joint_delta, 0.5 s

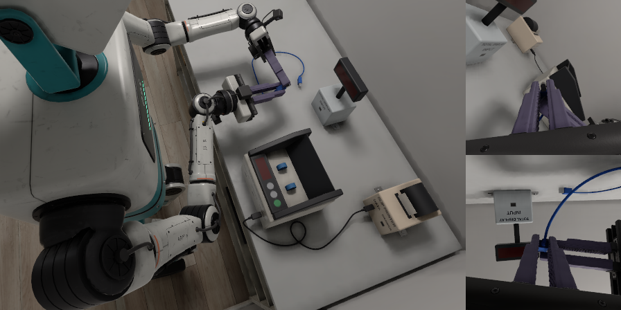R joints 27 -9 -75 85 -49 -70 86, 509 170 125, 96 20 -21, -16 97 19, 15. L joints 23 31 -6 72 111 -82 158, 531 181 139, 23 -96 -16, -42 -24 87, 12. Torso joints 349. Base. Camera 200 -292 797, 16 38 -91, 97 -25 6

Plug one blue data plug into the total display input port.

R501500499500501500498485 L497515512492512482494518 B500500500
